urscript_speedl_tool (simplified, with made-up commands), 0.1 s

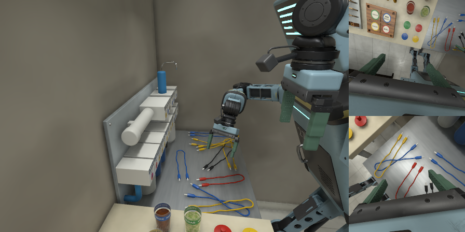R 200 504 786, -29 89 -35, -79 -2 61, 110. L 242 180 356, 0 100 0, 15 0 99, 110. Base. Camera 693, -1 38 93, 100 3 0

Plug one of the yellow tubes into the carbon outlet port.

right: speedl(in_tool([-0.026, -0.012, 0.003, 0.06, -0.07, 0.08]), a=5)
right: rq_move(0)
left: speedl(in_tool([0.000, 0.000, 0.000, 0.00, 0.00, 0.00]), a=5)
left: rq_move(0)
set_base([0.000, 0.000, 0.00])
